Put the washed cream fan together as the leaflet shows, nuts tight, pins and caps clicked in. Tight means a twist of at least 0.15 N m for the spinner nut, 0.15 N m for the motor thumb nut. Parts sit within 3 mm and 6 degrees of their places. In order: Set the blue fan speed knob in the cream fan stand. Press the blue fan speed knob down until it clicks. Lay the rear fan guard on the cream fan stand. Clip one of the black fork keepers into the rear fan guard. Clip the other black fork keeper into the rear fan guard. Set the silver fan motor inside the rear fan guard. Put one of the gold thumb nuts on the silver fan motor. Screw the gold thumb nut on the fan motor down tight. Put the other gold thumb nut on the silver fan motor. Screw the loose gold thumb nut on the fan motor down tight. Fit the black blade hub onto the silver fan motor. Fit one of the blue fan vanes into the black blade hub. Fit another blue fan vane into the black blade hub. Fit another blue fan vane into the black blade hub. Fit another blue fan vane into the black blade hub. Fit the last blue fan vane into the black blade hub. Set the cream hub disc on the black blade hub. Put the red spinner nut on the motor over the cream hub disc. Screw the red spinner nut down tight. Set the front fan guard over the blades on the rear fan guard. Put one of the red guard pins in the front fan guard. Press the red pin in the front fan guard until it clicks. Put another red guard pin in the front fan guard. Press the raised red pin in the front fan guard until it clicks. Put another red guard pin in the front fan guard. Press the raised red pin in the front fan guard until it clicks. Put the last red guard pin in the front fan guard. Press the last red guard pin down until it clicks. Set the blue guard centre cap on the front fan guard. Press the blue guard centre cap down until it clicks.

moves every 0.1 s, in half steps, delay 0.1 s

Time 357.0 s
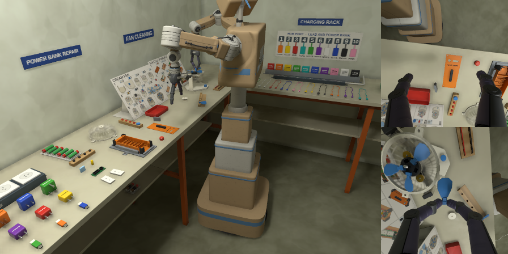C527 R503634774503600500573498432007t500488646i500512646e551544777 L473636610500600500467500406126t500575646i500426647e476545561

R490506627504448500500e473528491
R491514619504450500500e460540486
R494526584504464500500e462544487
R497536544504478500500e474546494
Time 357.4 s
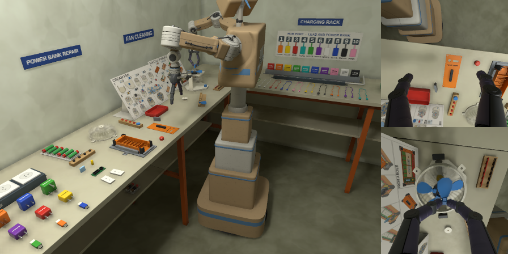C527 R501635797503600501591498458007t500488646i500512646e547548776 L473636610500600500467500406126t500575646i500426647e476546561

R501528518
hold
hold
hold
